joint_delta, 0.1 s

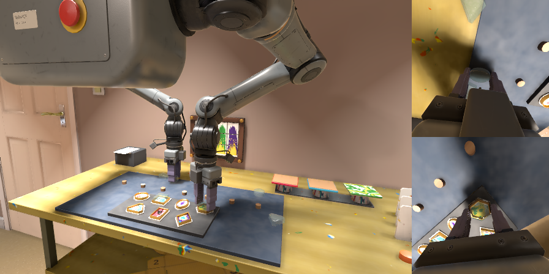R joints 79 25 -124 120 -60 -27 31, 271 -123 48, 0 0 -100, -50 -87 0, 46. L joints 77 15 -114 79 -61 -7 70, 472 84 32, 0 0 -100, -100 -9 0, 46. Torso joints 664. Base. Camera -350 -341 387, 92 33 -20, 34 -94 2

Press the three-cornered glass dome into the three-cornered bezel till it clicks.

R524516505530485512516509 L519507506533485502522491 B500500500
